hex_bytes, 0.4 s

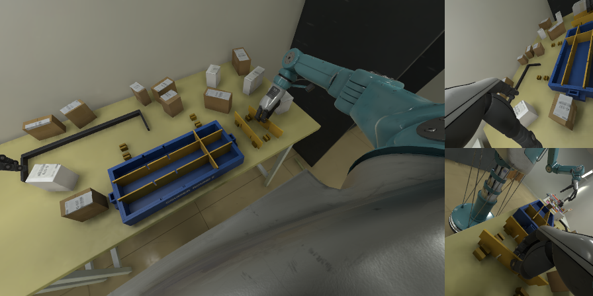R 174 556 487, 0 100 0, -78 0 -63, 3, tips 16 40 122, 21 57 124, 5 59 124. L -482 388 128, 0 100 0, 2 0 -100, 96, tips 15 12 123, 21 -106 124, 4 -106 125. Base. Head -31 58. Camera 604, 0 85 53, 100 0 0

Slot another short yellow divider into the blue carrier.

80280170A800800800FE78008008008008008008007EF800800800800800800800000800800800800800800800800800800800800800800
